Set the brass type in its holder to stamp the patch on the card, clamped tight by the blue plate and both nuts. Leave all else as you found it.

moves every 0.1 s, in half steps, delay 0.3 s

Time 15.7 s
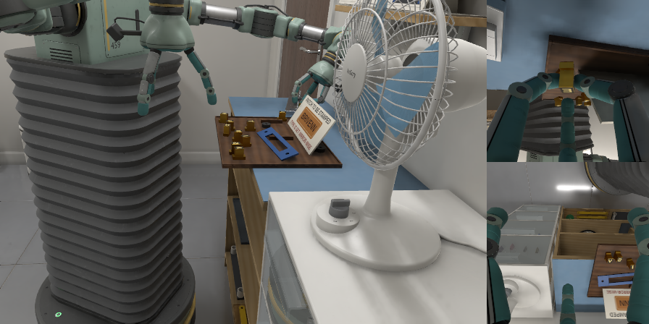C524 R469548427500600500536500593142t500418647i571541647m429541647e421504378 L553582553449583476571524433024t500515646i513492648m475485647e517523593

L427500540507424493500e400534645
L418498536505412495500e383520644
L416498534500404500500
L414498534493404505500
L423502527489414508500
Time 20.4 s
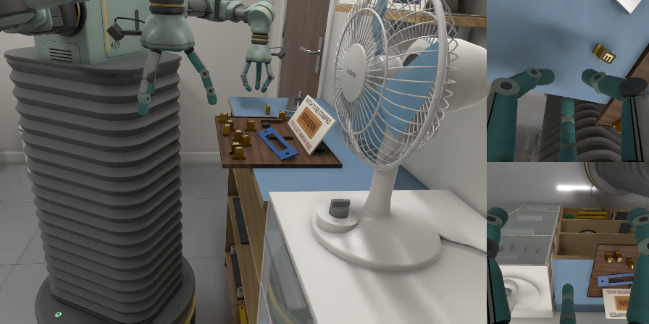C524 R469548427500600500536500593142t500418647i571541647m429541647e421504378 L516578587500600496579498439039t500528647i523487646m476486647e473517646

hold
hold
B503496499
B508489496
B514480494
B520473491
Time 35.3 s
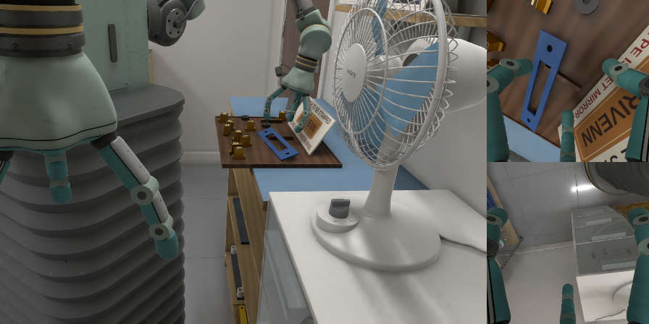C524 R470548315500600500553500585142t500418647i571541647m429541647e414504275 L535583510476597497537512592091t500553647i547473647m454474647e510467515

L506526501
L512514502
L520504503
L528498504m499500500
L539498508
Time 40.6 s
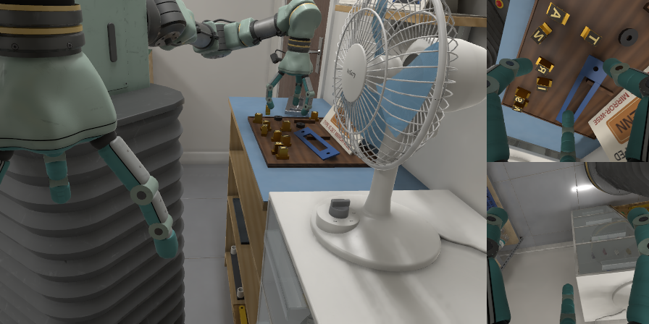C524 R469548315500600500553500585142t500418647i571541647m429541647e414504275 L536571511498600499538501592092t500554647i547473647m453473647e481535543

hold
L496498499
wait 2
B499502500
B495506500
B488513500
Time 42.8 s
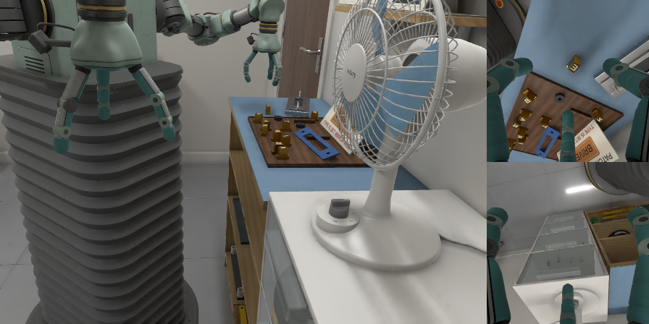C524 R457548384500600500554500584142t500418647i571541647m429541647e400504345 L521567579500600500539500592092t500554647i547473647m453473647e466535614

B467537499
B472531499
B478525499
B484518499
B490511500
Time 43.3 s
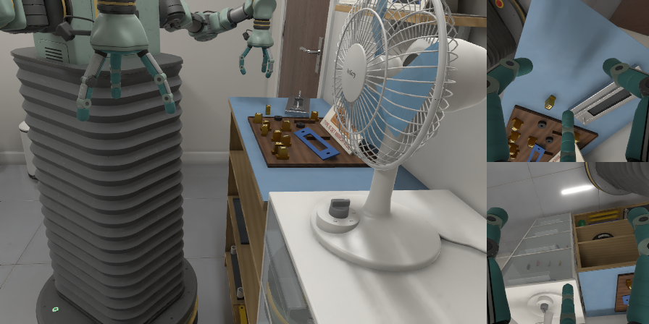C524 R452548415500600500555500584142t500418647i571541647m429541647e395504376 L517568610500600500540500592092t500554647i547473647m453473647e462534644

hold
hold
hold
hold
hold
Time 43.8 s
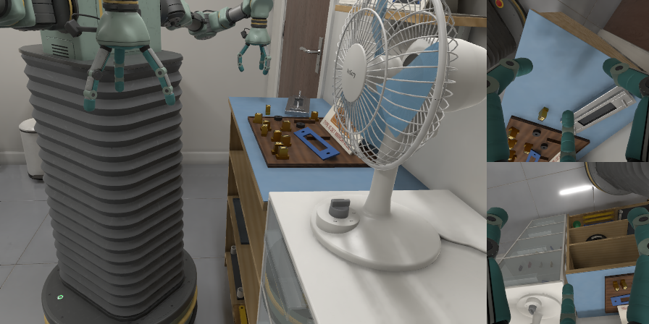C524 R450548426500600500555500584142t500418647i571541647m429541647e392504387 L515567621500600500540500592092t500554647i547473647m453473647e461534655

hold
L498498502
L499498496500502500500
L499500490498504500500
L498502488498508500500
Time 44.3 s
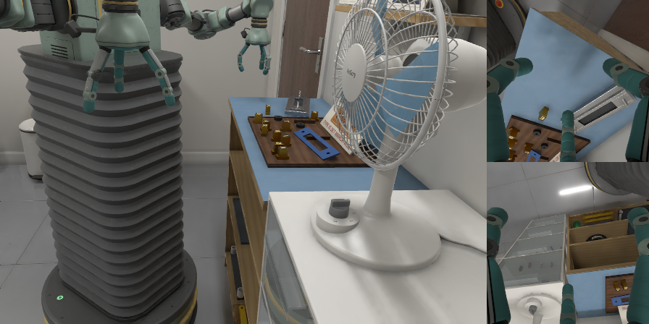C524 R450548425500600500555500584142t500418647i571541647m429541647e393504387 L515567620500600500540500592092t500554647i547473647m453473647e460535655

L498506484496510501500
R496498499 L499510482494514501500
L502512476494516501500e516522490
L502514470492520501500
L501516464492522501500
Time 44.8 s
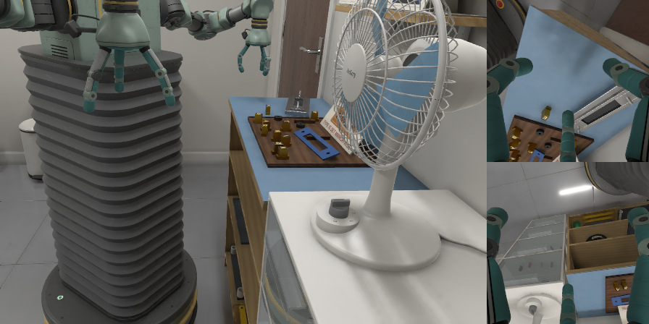C524 R450548425500600500555500584142t500418647i571541647m429541647e393504387 L516568618500600499543501590092t500554647i547473647m453473647e461535654

L502518460490526501500e522526485
L503518454488528500500e525530483
L504518448488532500500e529532480
L504516444486536500500e532530478
L505516440486538500500e534530477
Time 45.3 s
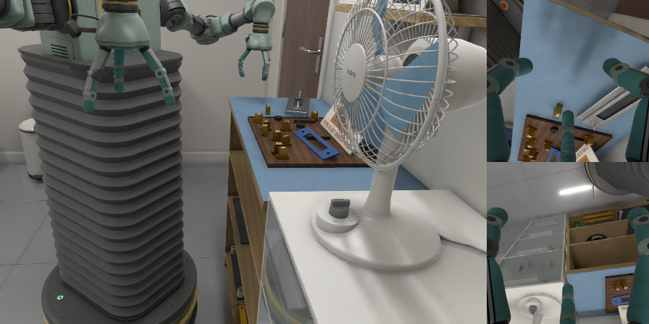C524 R450548425500600500555500584142t500418647i571541647m429541647e393504387 L516572612498600493556507583092t500554647i547473647m453473647e464540652

L505514436486540498500e536530475
L504514430486544498500e541530472
L505510426484546496500e543528470
L504508422484550496500e545528466
L504504420483552493500e548524465
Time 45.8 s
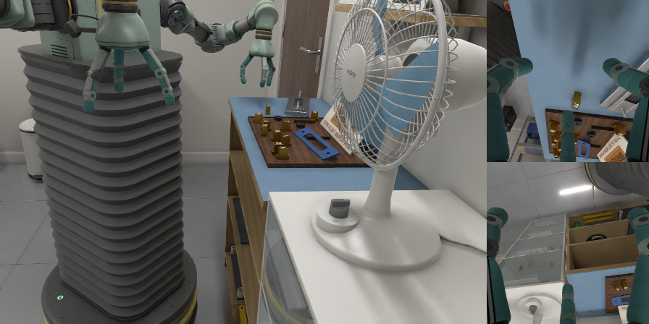C524 R450548425500600500555500584142t500418647i571541647m429541647e393504387 L518576599494599484575514564092t500554647i547473647m453473647e470547648

L504500420485554492500e550522463
L502496417485554492500e552518461
L500494417485556490500e555514458
L500490417485558490500e557510458
L498488419486560488500e557506456
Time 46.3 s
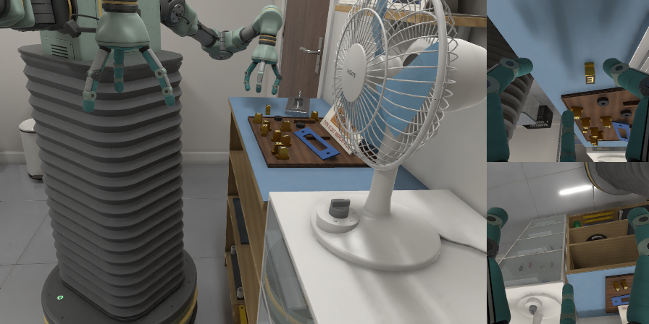C524 R450548425500600500555500584142t500418647i571541647m429541647e393504387 L519579582490597476594517530092t500554647i547473647m453473647e480552641

L498484421488560486500e557500458
L495480424488560486500e557494454
L493478428490560484500
L492476432490562484500
L491476436492560483500
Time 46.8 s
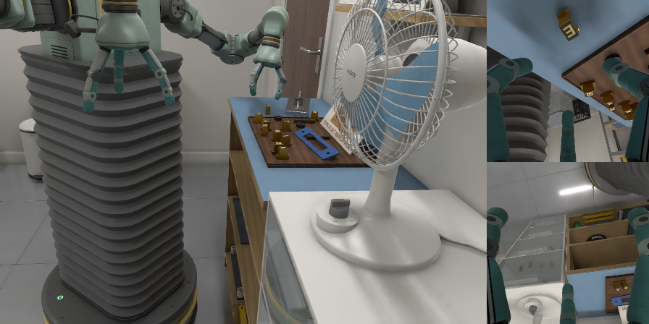C524 R449548425500600500555500584142t500418647i571541647m429541647e393504387 L520577564486595472598510486092t500554647i547473647m453473647e492553632

L490474442494560485500
L490474446496558483500e553466457
L491472452496558483500e548462461
L490472458498556484500e546458464
L491474464498554484500e540460465
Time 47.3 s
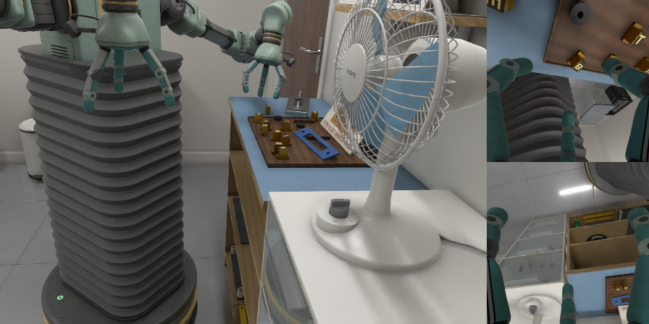C524 R449548425500600500555500584142t500418647i571541647m429541647e393504387 L518573551485595473585499447092t500554647i547473647m453473647e504549623

L491474468500552484500e537456469
L492476474502550484500e535452471
L493476479504546486500e532450474
L494478485504544486500e528448478
L496476489504542486500e523448479
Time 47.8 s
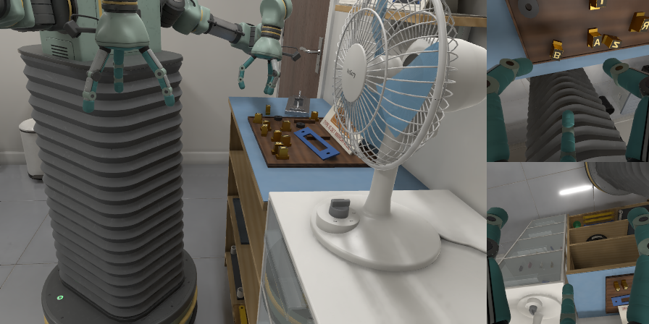C524 R449548425500600500555500584142t500418647i571541647m429541647e393504387 L517567540486597479551489415092t500554647i547473647m453473647e513541615

L495478493506540487500e521448483
L497478495506536489500e517452482
L498480498507534491500e515454484
L498482500507532491500e512454486
L497484504507528491500e509458491
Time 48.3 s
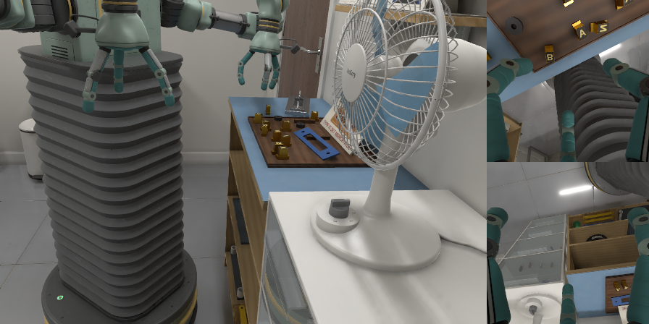C524 R449548425500600500555500584142t500418647i571541647m429541647e393504387 L516563537490599486522488403092t500554647i547473647m453473647e519529611

L497486506507526493500e507460491
L499484506505524493500e505464495
Re502498500 L501484506505522495500e505466495
L501486506505518495500e504470499
L501488508505516495500e501476496
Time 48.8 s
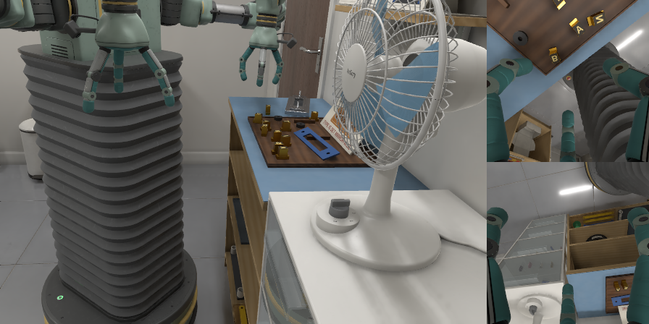C524 R449548425500600500555500584142t500418647i571541647m429541647e392504387 L516560537495600494495493400092t500554647i547473647m453473647e522520609

L499490506505512495500e502480498
Re502500500 L499492506505510497500e503480496
L499492504504508499500e503484496
L499494504502508498500e501486494
hold
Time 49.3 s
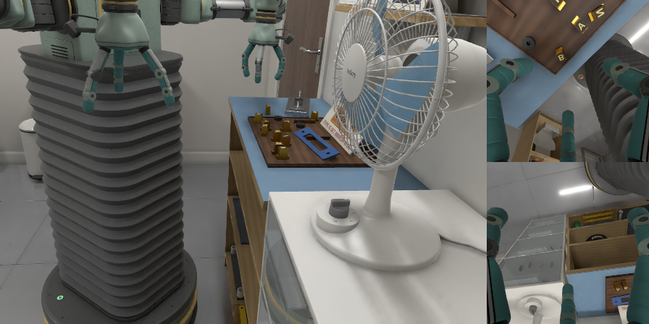C524 R449548425500600500555500584142t500418647i571541647m429541647e392504387 L517557539499600498481498402092t500554647i547473647m453473647e522513608

hold
hold
hold
hold
L498520502
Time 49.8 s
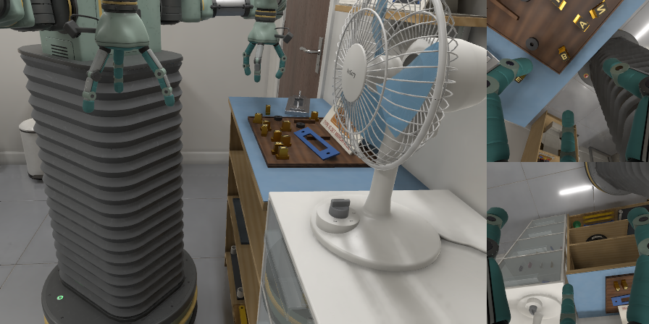C524 R449548425500600500555500584142t500418647i571541647m429541647e392504387 L517557539500600500476500403092t500554647i547473647m453473647e522511608

L497546504
L497578504
L498594502
L498596502
L498584502
L498562502
L498542502
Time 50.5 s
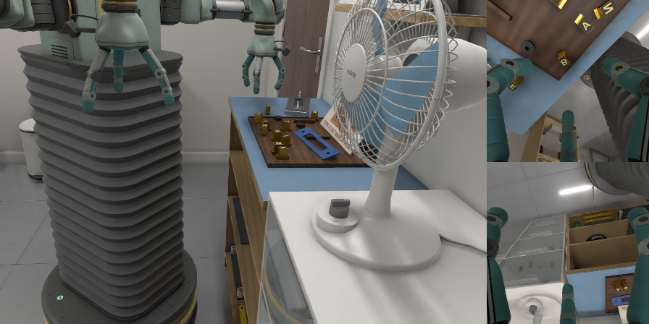C524 R449548425500600500555500584142t500418647i571541647m429541647e392504387 L517568540500600500476500403092t500554647i547473647m453473647e521516609

hold
hold
L498500500
L498498500
hold
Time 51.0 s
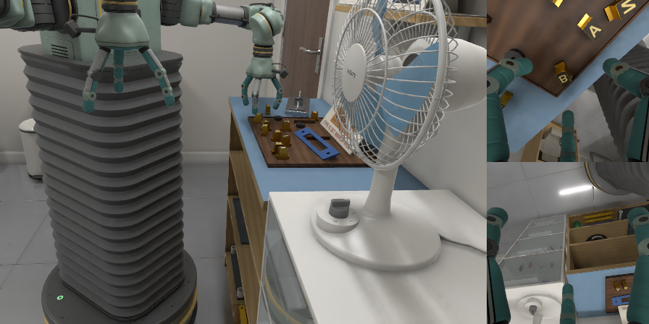C524 R449548425500600500555500584142t500418647i571541647m429541647e392504387 L517581540500600500476500403092t500554647i547473647m453473647e520523610

Lt500489500i492504500m509505500
Lt500481501i485508500m514508500
Lt500486503i486508500m514508500
Lt500487503i487508500m513507500
Lt500485501i489507500m511506500
Lt500482499
Lt500480497
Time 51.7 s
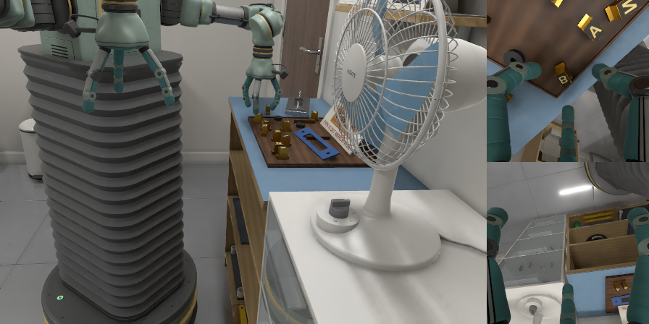C524 R449548425500600500555500584142t500418647i571541647m429541647e392504387 L517582540500600500476500403065t500539648i536479647m465480647e520523610

hold
hold
hold
hold
L498518500502506500500
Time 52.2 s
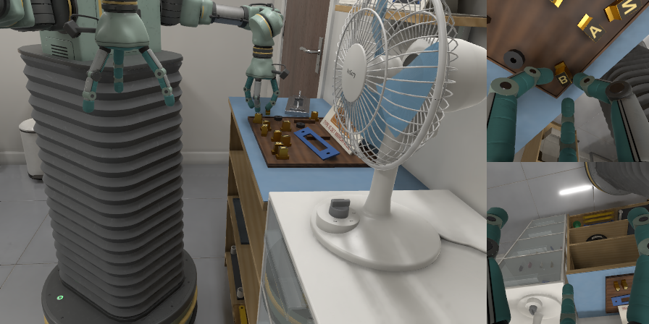C524 R449548425500600500555500584142t500418647i571541647m429541647e392504387 L517582540500600500476500403032t500514648i525486647m475486647e520523610

L496536497502510500500
L496546497
L498540500
L500524502
L498510502
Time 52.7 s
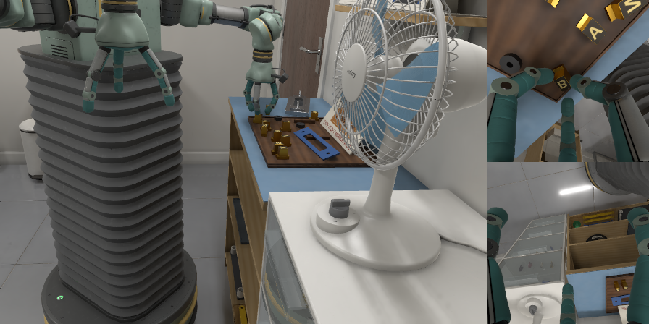C524 R449548425500600500555500584142t500418647i571541647m429541647e392504387 L517585539500600500473500404030t500512647i525486647m475486647e521524609

hold
hold
hold
Lt500493498i492504500m508505500
Li491505500m509505500
Lt500494498i490505500m509505500
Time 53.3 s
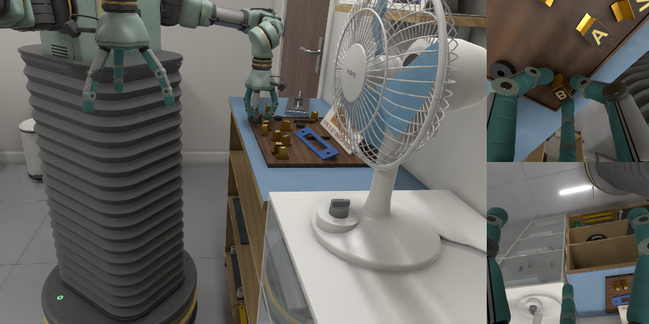C524 R449548425500600500555500584142t500418647i571541647m429541647e392504387 L517590539500600501472500404030t500512647i525486647m475486647e520526609

Lm506504499
Lt500497499i493504499m507504499
Lt500496498i489506496m511506497
Lt500496497i486507494m513506496
Li484508492m515506494
Li483507491m518505492
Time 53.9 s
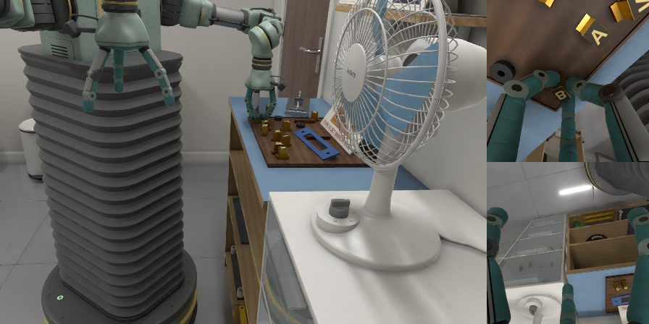C524 R449548425500600500555500584142t500418647i571541647m429541647e392504387 L517590539500600501472500404014t500505645i517491648m483491648e521526609

Li482506491m519504491
hold
hold
L498476500
L501456504
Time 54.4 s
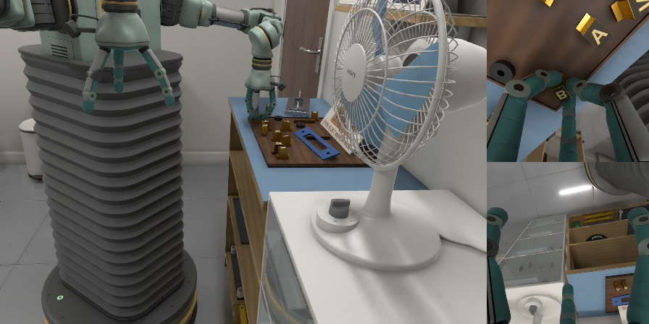C524 R449548425500600500555500584142t500418647i571541647m429541647e392504387 L517590539500600501472501404012t500506645i516493648m484493648e521526609

L513438524498500498500
L527438551501498496500
L546452584501496494500
L561472608501494494500
L571486622499494492500
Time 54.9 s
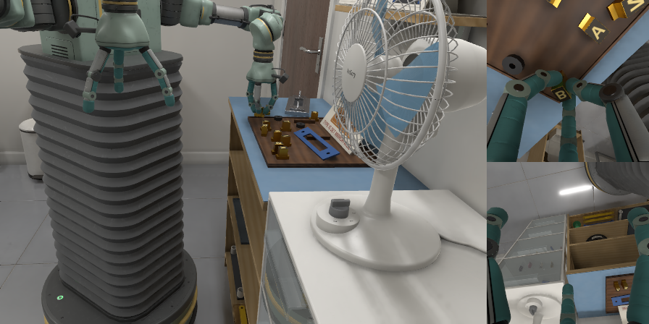C524 R450548425500600500555500584142t500418647i571541647m429541647e392504387 L518583541500600500472500404012t500506645i516493648m484493648e520524610

L572492628499494492500
L574492628499494492500
L574490628501494492500
L574490626501494492500
L573490624501494492500
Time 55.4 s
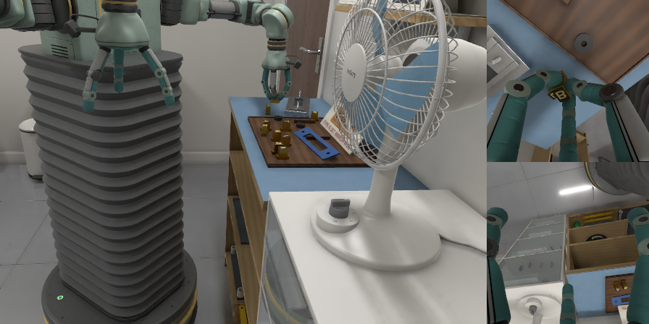C524 R449548425500600500555500584142t500418647i571541647m429541647e392504387 L532578565505600500476501403012t500506645i516493648m484493648e508517629

L571492622499494492500
L565492617499494492500
L557492604501496492500
L548492586501496494500
L535492562501496494500
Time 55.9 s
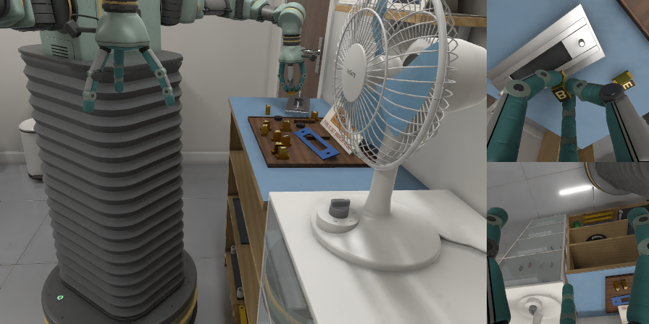C524 R450548425500600500555500584142t500418647i571541647m429541647e392504387 L549577592510599500480502402012t500506645i516493648m484493648e494514641

L522494542
hold
L503496509
hold
hold
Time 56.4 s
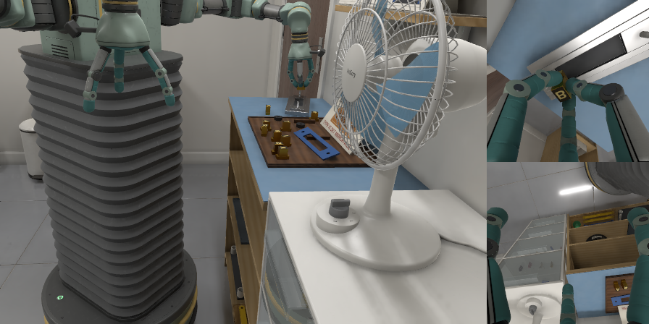C524 R450548425500600500555500584142t500418647i571541647m429541647e392504387 L558577607514599500483502401012t500506645i516493648m484493648e490513644

hold
L494500499500496500500
L490506499500492500500
L490520499
L494532499
L496536499
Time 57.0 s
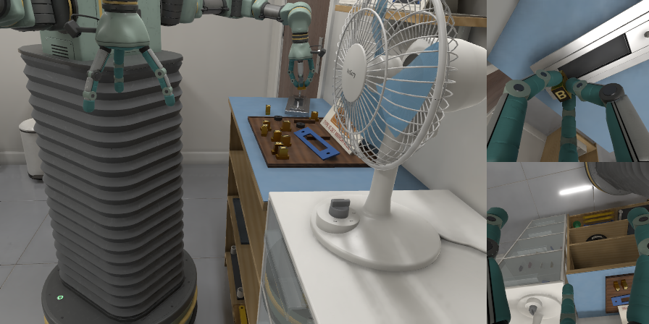C524 R450548425500600500555500584142t500418647i571541647m429541647e392504387 L558577608514599500484503401012t500506645i516493648m484493648e490513644

L498532500
L496522497
L498516498
L496510499
L496506499
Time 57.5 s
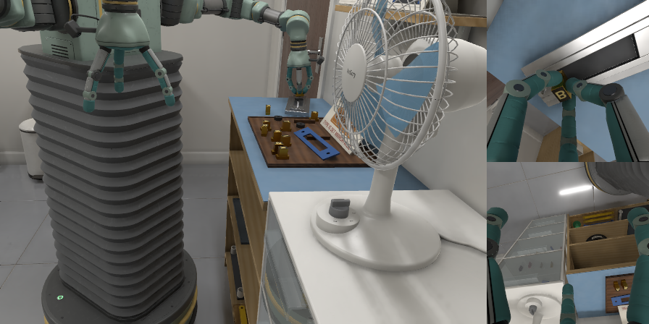C524 R450548425500600500555500584142t500418647i571541647m429541647e392504387 L558584608514599501487503401012t500506645i516493648m484493648e490513644

hold
L494498499
L496498501500500502500
L496498501501500506500
L500498500502500510500
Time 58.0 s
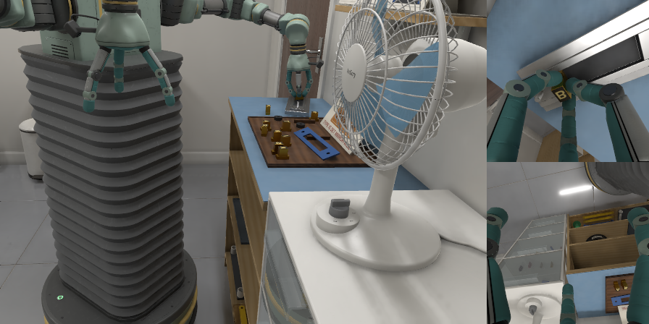C524 R450548425500600500555500584142t500418647i571541647m429541647e392504387 L557586608514599501487503401012t500506645i516493648m484493648e491513644

L502500498502500514500
L504502499504500517500
L504502501502500516500
L504502501502500510500
L502500502501500506500
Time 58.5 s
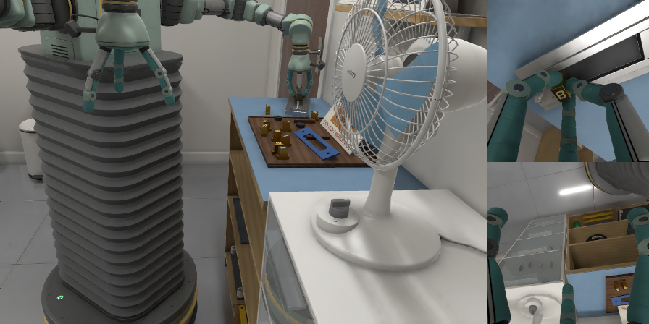C524 R450548425500600500555500584142t500418647i571541647m429541647e392504387 L558587608507600502487503401012t500506645i516493648m484492648e493514643

L500498502
hold
hold
hold
Lt500507500i509495500m491495500
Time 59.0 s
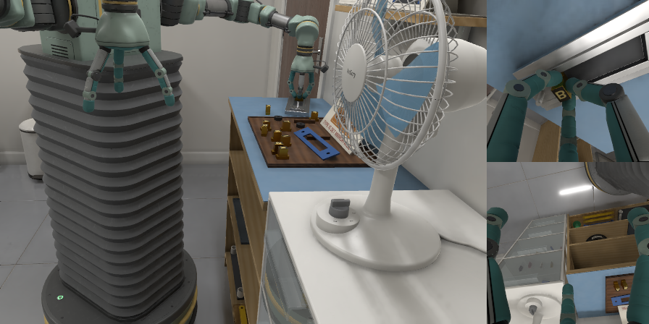C524 R449548425500600500555500584142t500418647i571541647m429541647e392504387 L558588608500600503486503401012t500506645i516493648m484493648e497516640

Lt500510500i507496499m493496499
Lt500511499i507496498m493496498
Lt500502501i507495500m492495500
Lt500497501i504497500m496497500
Lt500496502i501498501m499498501
Li499499500m501499500
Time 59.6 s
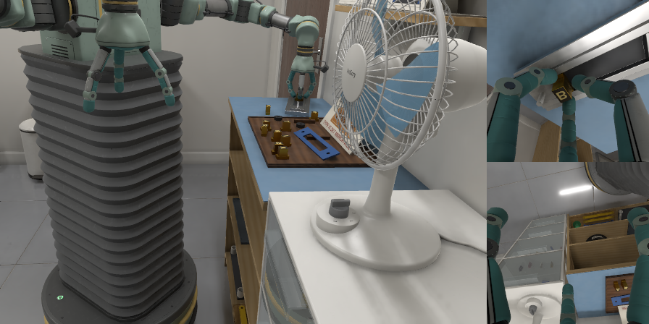C524 R450548425500600500555500584142t500418647i571541647m429541647e392504387 L558588608500600503486503401028t500516644i523489646m478489646e497516639

hold
hold
L498474500
L495452493500494500500
L489442466500466498500
L480452432500434498500
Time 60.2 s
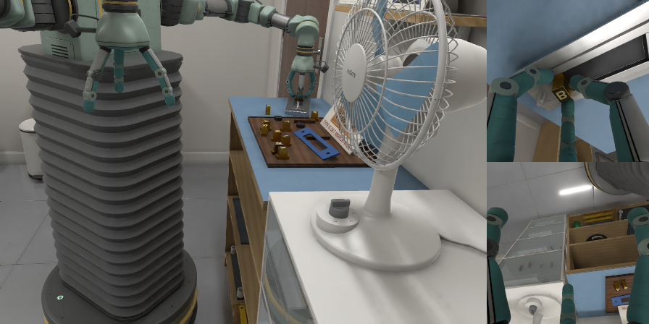C524 R450548425500600500555500584142t500418647i571541647m429541647e392504387 L558588608500600503486503401030t500512646i525486647m475486647e497516640

L474470401498406498500
L470488386498392498500
L469498380498386498500e546510460
L467502380498384498500
L467500380498382498500
